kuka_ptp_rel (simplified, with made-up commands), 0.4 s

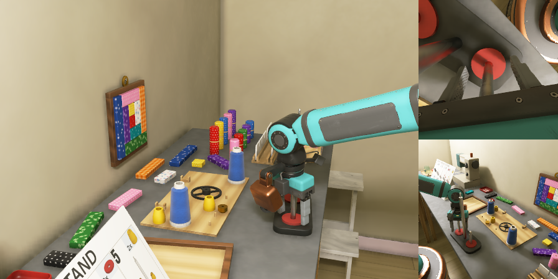R joints 10 -18 129 -7 69 -79, 437 -97 37, -4 -12 -99, -95 31 0, 72. Base. Camera 30 867 572, 54 -78 -31, -82 -57 0

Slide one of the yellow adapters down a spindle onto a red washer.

PTP_REL {A1 -0.24, A2 -1.56, A3 -5.94, A4 0.29, A5 7.47, A6 -0.76}
